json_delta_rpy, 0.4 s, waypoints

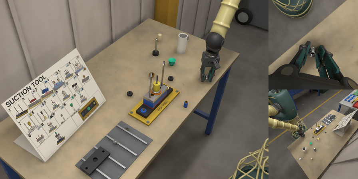R 527 -287 25, 0 0 -100, 96 29 0, 28. Base. Camera 501 951 1058, 24 -68 -69, -94 -34 1

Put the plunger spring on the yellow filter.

{"arm": {"position": {"x": -0.1, "y": 0.0, "z": 0.6}, "rotation": {"roll": 0.2, "pitch": -0.1, "yaw": -0.1}, "grip": 0.00}, "base": {"forward": -0.2, "left": 0.0, "turn_left": 0.0}}
